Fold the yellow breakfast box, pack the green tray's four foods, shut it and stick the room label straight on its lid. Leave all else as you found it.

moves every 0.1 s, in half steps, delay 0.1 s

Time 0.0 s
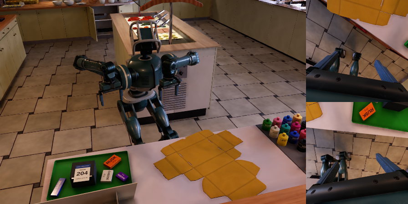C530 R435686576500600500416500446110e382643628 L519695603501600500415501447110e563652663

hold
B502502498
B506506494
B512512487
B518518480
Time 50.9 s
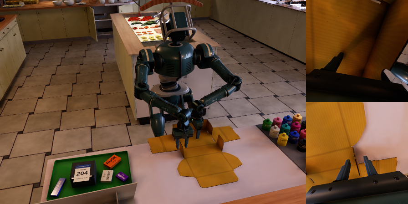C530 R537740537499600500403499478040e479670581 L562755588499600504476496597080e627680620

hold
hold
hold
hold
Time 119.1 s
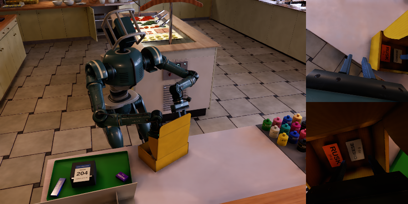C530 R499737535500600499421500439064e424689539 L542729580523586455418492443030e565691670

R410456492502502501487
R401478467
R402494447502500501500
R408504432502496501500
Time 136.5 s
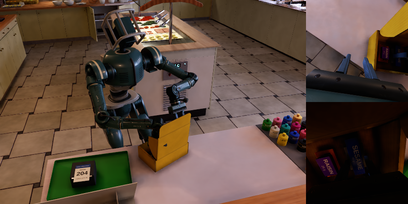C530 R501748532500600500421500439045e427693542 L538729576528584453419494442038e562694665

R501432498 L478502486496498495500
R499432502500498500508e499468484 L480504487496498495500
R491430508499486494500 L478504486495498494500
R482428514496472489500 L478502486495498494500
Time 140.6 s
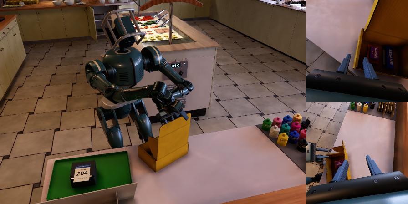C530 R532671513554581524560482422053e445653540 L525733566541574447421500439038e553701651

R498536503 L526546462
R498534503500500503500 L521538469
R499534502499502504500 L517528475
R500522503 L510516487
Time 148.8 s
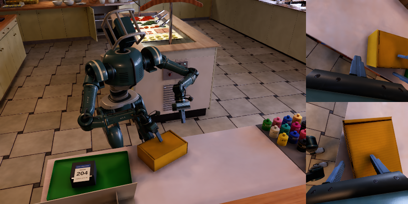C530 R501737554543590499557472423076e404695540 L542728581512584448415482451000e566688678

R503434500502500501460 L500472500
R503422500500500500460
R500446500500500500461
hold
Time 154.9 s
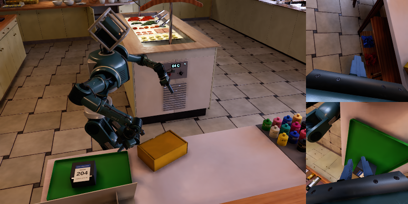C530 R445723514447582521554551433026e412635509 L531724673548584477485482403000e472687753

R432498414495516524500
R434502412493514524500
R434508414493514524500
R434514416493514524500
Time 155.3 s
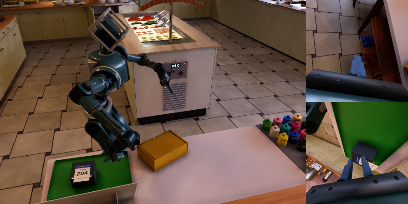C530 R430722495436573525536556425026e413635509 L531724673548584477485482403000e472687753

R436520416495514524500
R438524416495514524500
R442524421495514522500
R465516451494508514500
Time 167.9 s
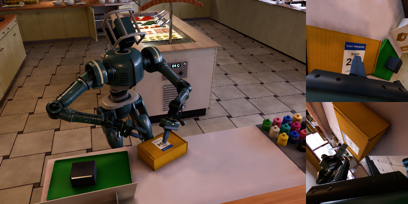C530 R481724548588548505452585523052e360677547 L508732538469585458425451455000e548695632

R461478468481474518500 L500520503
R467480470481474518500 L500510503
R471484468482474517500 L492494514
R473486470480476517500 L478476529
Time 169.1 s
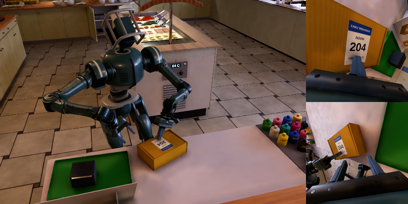C530 R463713528554582516429555456060e362665542 L501735548469585457426450455000e549699639

R488494479487486510500
R497498490
hold
R501500498500500500500
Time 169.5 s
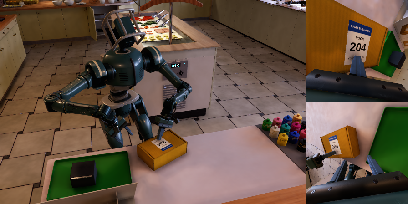C530 R460712523546588513431545443060e364665541 L501735548469585457426450455000e549699639

L500506500
L500480500
L503448502501500498540
L526440525500500500540
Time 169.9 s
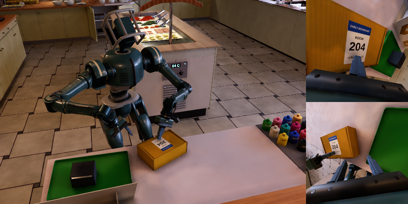C530 R460712523546588513431545443060e364665541 L501732548469585458426451455000e549699639

L554458555500500500540
L570472570500500500540e552482574
L570474573500502500540e548478579
L569474572500502500535e541478581
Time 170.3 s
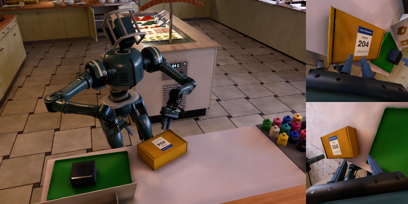C530 R460712523546588514431545443060e364665541 L513723559469585458425451455030e557695647

L569474572e536476585
L569474572
L567474568
L542484544
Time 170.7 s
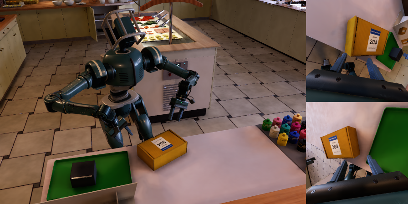C530 R460712523546588514431545443060e364665541 L527717575469585458425451455060e565690666

L515496516
hold
hold
hold
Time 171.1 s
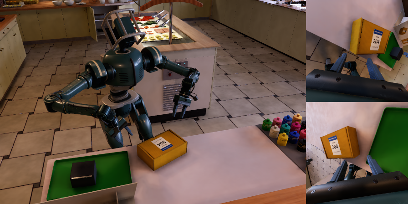C530 R460712523546588514431545443060e364665541 L531716579469585458425451455060e567687672

hold
hold
hold
hold
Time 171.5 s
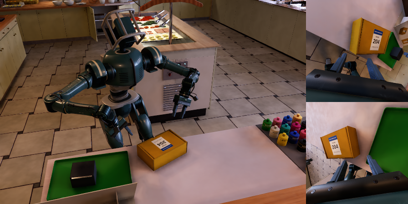C530 R460712523546588513431545443060e364665541 L531716579469585458425451455060e567687672

hold
hold
hold
hold
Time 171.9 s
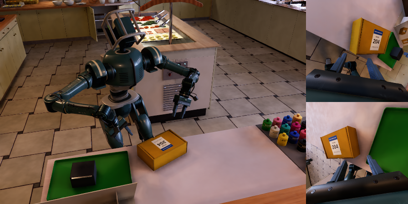C530 R460712523546588513431545443060e364665541 L531716579469585458425451455060e567687672

done
